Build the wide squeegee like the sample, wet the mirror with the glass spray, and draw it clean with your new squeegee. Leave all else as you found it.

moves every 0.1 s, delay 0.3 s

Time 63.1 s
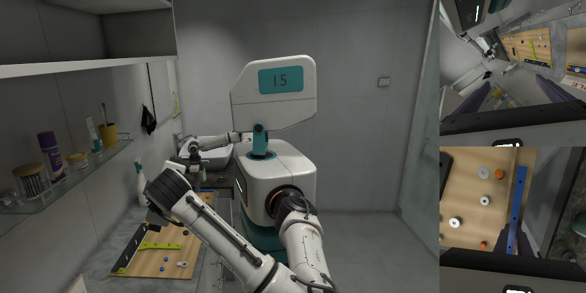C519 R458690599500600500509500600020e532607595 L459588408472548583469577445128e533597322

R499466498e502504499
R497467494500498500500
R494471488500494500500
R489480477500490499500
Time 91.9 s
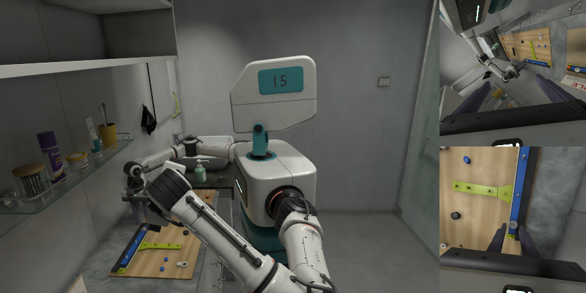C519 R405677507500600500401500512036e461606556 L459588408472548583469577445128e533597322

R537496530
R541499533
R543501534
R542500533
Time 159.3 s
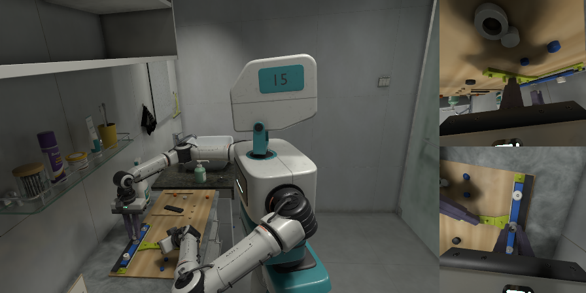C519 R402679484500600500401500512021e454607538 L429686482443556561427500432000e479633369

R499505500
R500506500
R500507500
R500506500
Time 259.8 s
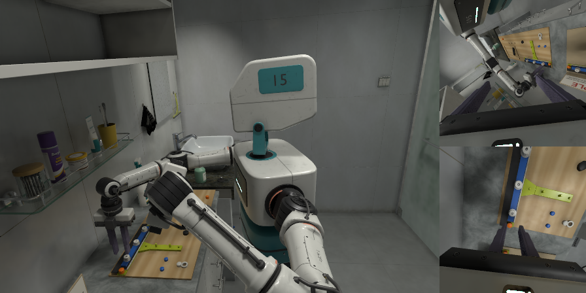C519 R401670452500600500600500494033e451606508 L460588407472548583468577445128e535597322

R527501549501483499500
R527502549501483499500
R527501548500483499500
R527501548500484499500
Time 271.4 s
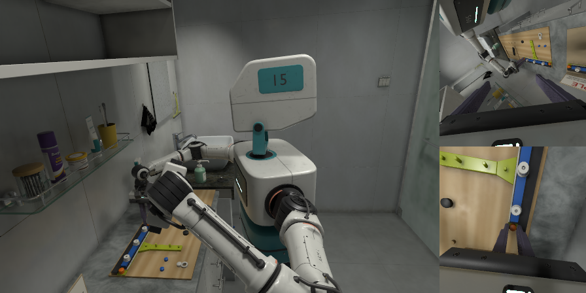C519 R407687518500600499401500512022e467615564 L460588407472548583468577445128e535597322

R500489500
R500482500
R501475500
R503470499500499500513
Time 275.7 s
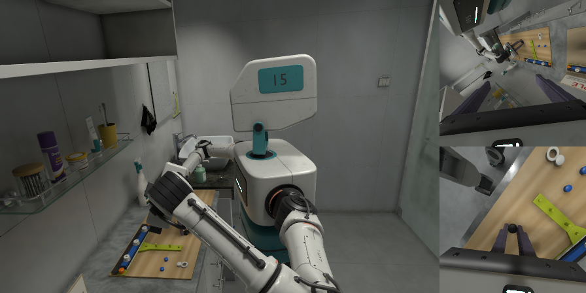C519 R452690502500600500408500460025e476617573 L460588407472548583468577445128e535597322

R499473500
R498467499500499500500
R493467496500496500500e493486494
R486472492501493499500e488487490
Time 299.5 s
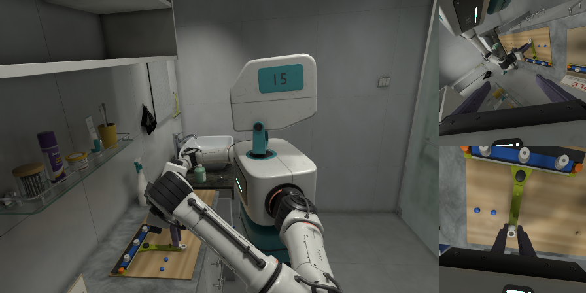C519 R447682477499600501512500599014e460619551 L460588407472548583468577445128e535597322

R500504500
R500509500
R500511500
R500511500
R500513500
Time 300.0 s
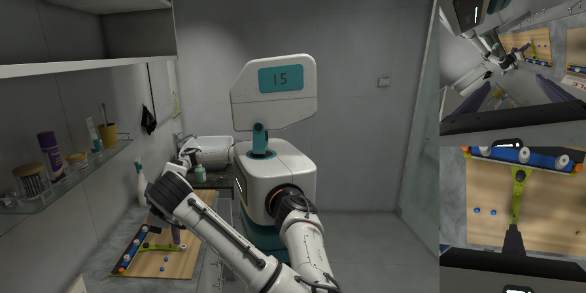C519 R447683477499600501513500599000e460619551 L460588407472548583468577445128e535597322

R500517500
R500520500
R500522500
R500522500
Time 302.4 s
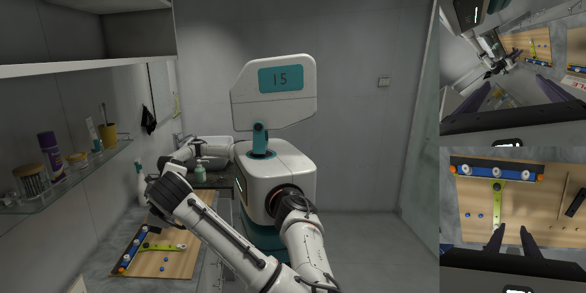C519 R443668493500600500519500598043e466612564 L460588407472548583468577445128e535597322

R487501555501507499500
R486500554501507500500
R487500553500507500500
R487501552500507500500
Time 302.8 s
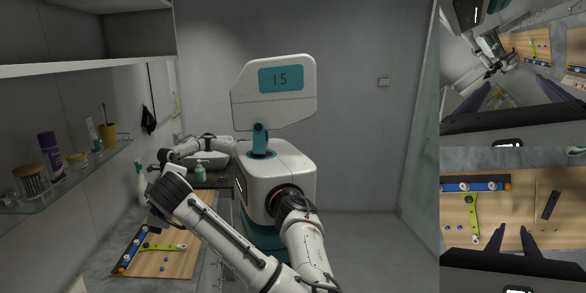C519 R437668520500600499531501595043e481610579 L460588407472548583468577445128e535597322

R489505547501506500500
R491509539501505500500
R493515527501504500500
R496520516
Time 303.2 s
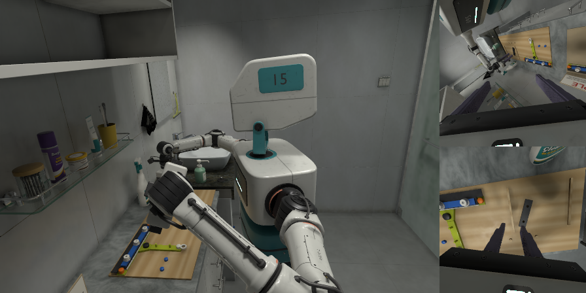C519 R432669543500600499541501591043e492608586 L460588407472548583468577445128e535597322

R498520507500501500500
R499517502
R500512500
R500506500
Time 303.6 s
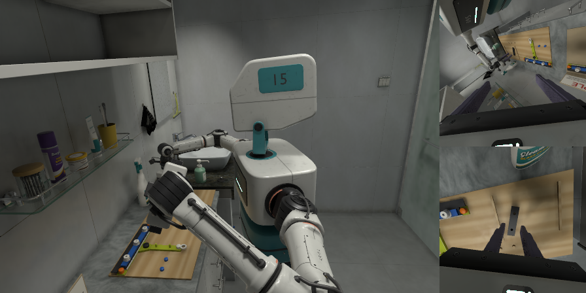C519 R430675553500600500545500589043e496609588 L460588407472548583468577445128e535597322

R500502499
hold
R500500500
hold
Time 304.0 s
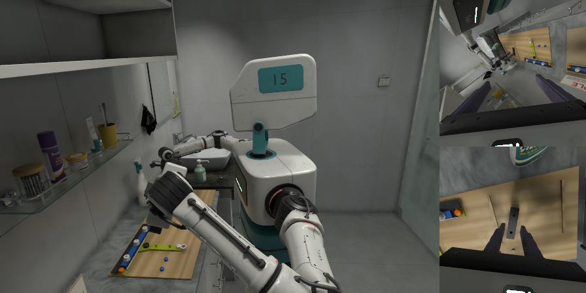C519 R430680554500600499545500589043e496610588 L460588407472548583468577445128e535597322

hold
R500504500
R500509500
R500515500
R499519499
R499518499
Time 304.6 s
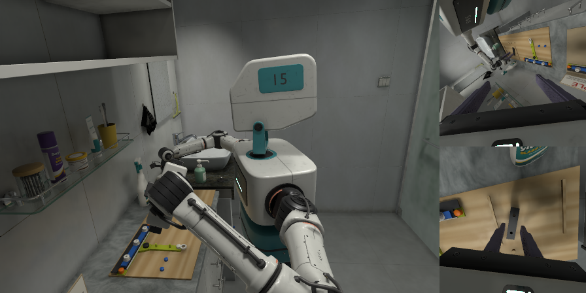C519 R430681553500600499545500589043e496610588 L460588407472548583468577445128e535597322

R500513500
R501508500
R500505500
hold
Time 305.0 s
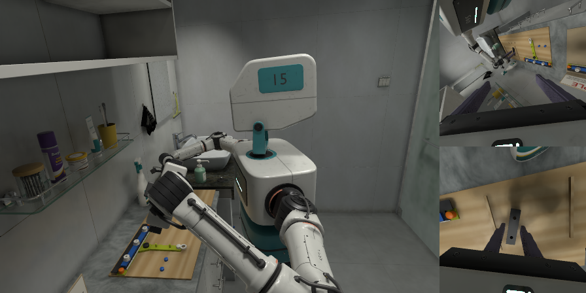C519 R429689553500600499545500589043e496612588 L460588407472548583468577445128e535597322

hold
R500500500500500501479
hold
hold
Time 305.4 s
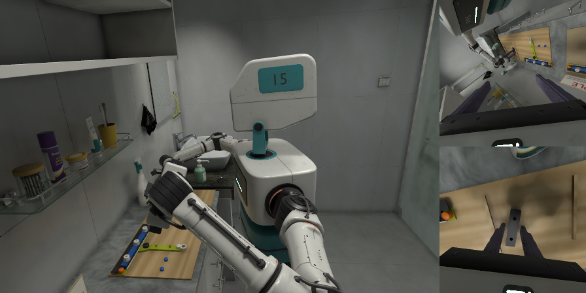C519 R430690553500600499545500589043e496612588 L460588407472548583468577445128e535597322

hold
hold
hold
R500499500
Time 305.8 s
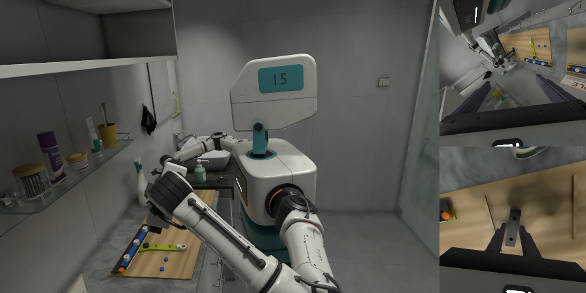C519 R430690553499600499545501589039e496612588 L460588407472548583468577445128e535597322

R500498500500500500492
R500495500
R500488500
R500480500
R500471500
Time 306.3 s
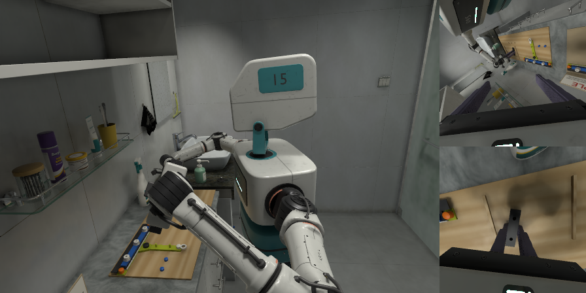C519 R430690553499600499545501589027e496612588 L460588407472548583468577445128e535597322

R500466498
R500467492500499499500
R501471484501498499500e490493496
R501480472501496499500
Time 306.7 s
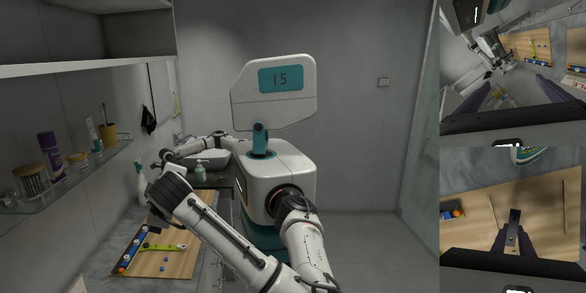C519 R430680553499600499545501589027e497610588 L460588407472548583468577445128e535597322

R501488461500495500500
R502495453500494500500
R502498448500493500500
R501500446499493500500
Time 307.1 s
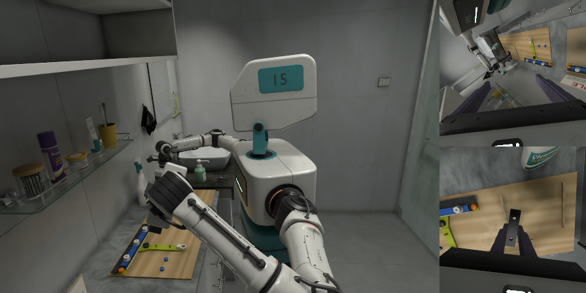C519 R430669546500600500542500591027e493608587 L460588407472548583468577445128e535597322

R501500446499493500500
R502500446499492500500
R502500445500492500500
R501500446500493500500e470500464
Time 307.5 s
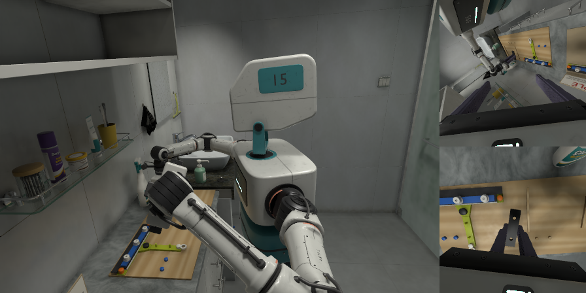C519 R430668521500600500532500595027e481610579 L460588407472548583468577445128e535597322

R501501447499493500500e474500464
R502503451499493500500e478501465
R502506457499494500500
R501512468500496501500
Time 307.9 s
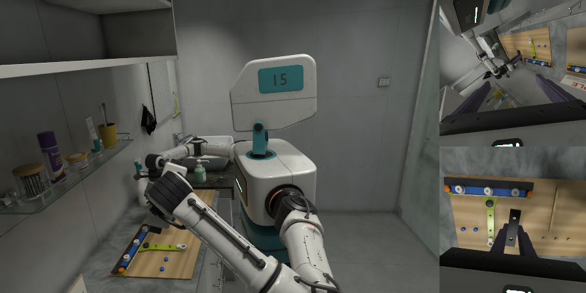C519 R430668498500600501521499598027e467611565 L460588407472548583468577445128e535597322

R500518479500497501500
R500521490
R500520496
R500516499499500500500
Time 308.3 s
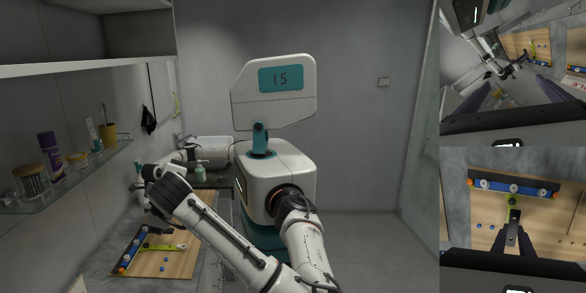C519 R431672481500600501513499599027e459612551 L460588407472548583468577445128e535596322

R500511500
R500506501
R500502501
hold
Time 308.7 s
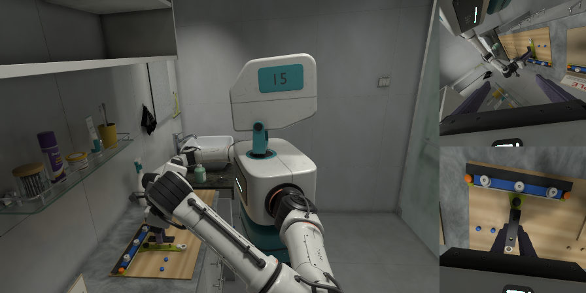C519 R431680479500600500512500599027e458616549 L460588407472548583468577445128e535596322

hold
R500501500
R501502499500501500500
R501503499
R501504499
R501505500
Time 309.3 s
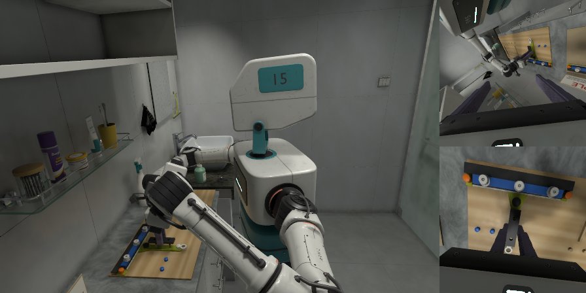C519 R431681479500600500512500599027e459617549 L460588407472548583468577445128e535596322

R500505500
R500505500
R500506500
R500506500
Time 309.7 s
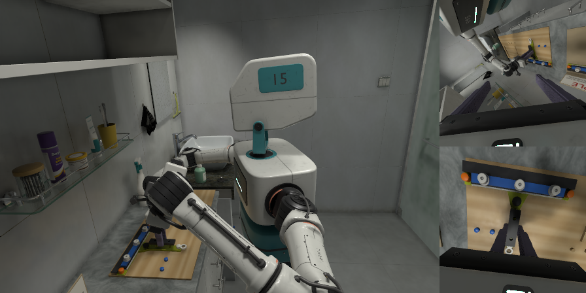C519 R431683479500600500513500599027e459618549 L460588407472548583468577445128e535596322

R500505500
R500505500
R500505500
R500505500
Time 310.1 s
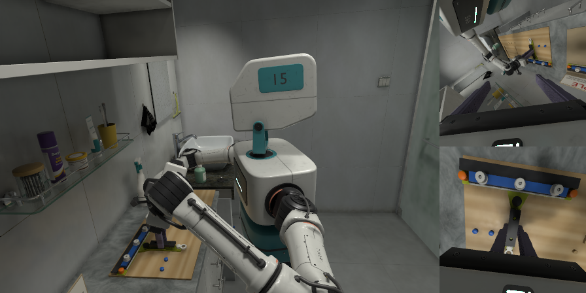C519 R431685479500600500513500599027e459619549 L460588407472548583468577445128e535596322

R500505500
R500504500
hold
R500500500
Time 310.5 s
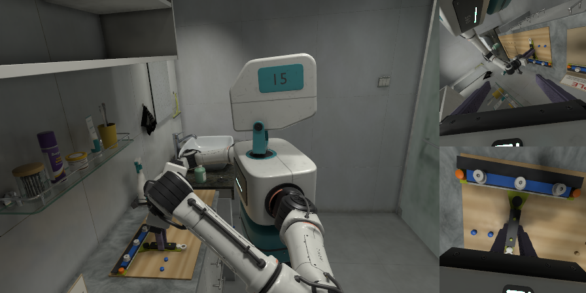C519 R431688479500600500513500599027e459620549 L460588407472548583468577445128e535596322

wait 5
R500500500500500500510
R500500500500500500509
hold
hold
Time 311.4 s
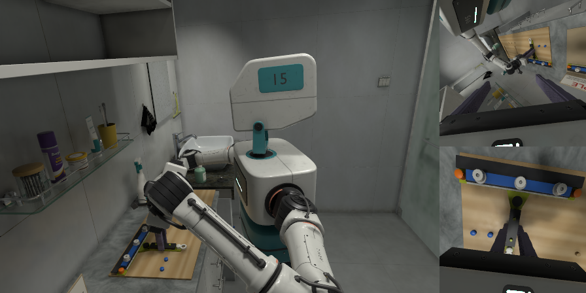C519 R431688479500600500513500599027e459620549 L460588407472548583468577445128e535596322

R500499500
R500497500
R500492500
R500484500
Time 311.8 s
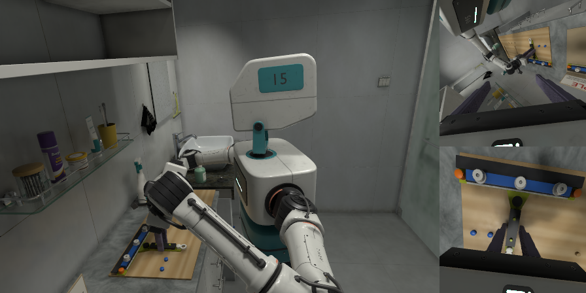C519 R431688479500600500513500599036e459620549 L460588407472548583468577445128e535596322

R500475499
R501468497500501500500
R504467492501502500494
R507472483500503500500
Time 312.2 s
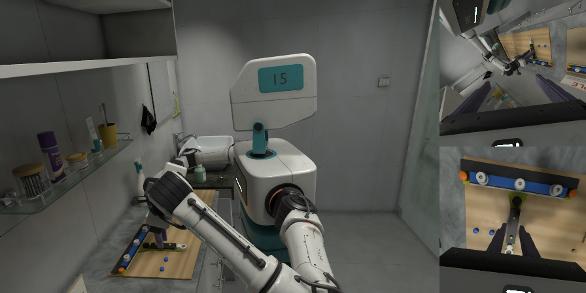C519 R431683479500600500513500599036e459619549 L460588407472548583468577445128e535596322

R510483475500505499500
R512496470500506499500
R511507472500505500500
R508516480500504500500
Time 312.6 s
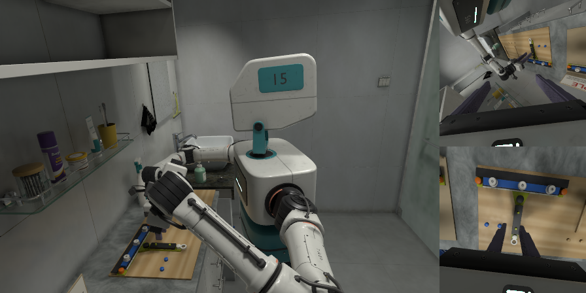C519 R433670474500600500517500599031e457613546 L460588407472548583468577445128e535596322

R505520489
R502519495
R500515499
R500509500
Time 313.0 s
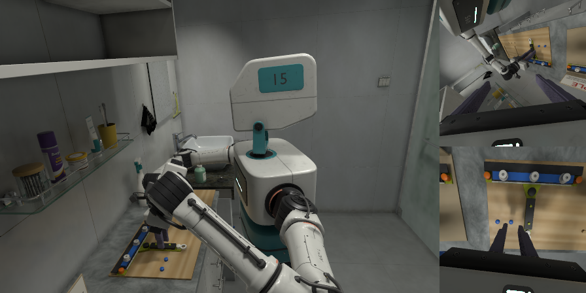C519 R437674463500600500524500597030e454614536 L460588407472548583468577445128e535596322

R500504500
hold
hold
R500504500
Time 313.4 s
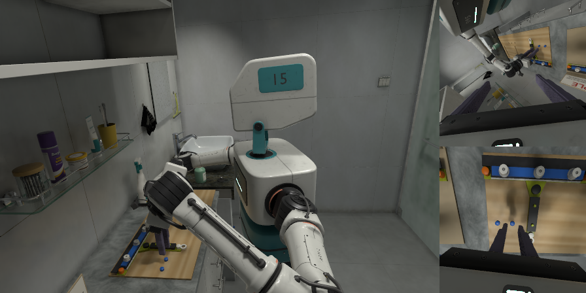C519 R438679462500600500524500597030e454618535 L460588407472548583468577445128e535596322

R500509500
R499516500
R499520499
R500518499
R500513500
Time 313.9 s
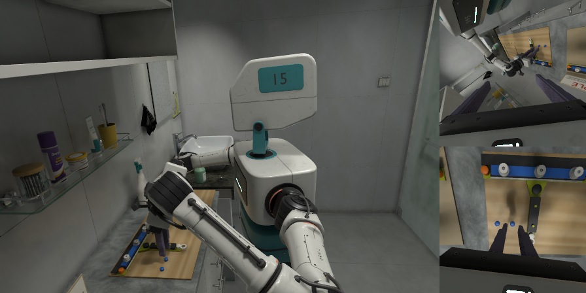C519 R438681462500600500524500597030e454619535 L460588407472548583468577445128e535596322

R501509500
R500505500
R499502500500501501500
hold
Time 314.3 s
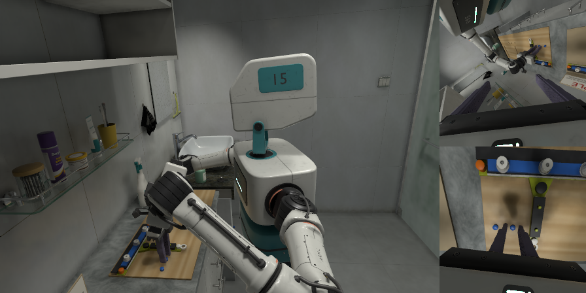C519 R437688462500600500524500597030e455622535 L460588407472548583468577445128e535596322

hold
hold
R501499500500500500478
hold
